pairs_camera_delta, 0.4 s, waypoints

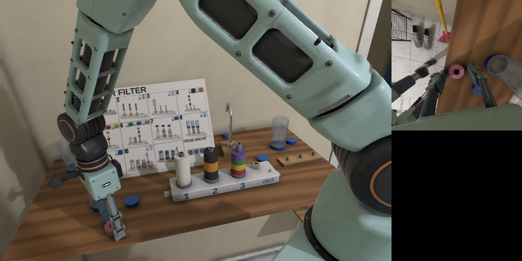R -212 233 615, 5 88 46, -65 -32 69, 62. Base. Camera 1367, -5 -88 -47

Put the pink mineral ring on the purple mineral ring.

position x=+0 y=-1 z=-1 rotation rx=+0.3 ry=-0.2 rz=+0.3 grip=-28 | base forward=+0 left=+0 turn_left=+0.0
